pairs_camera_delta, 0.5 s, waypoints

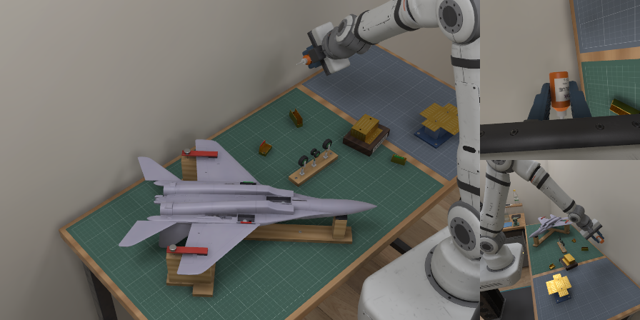R 175 -251 1635, -34 9 94, 42 90 7, 24. Camera 1131, 0 -70 -72

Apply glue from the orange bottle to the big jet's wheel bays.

position x=+12 y=-8 z=+14 rotation rx=-5.0 ry=-0.5 rz=+7.5 grip=-3
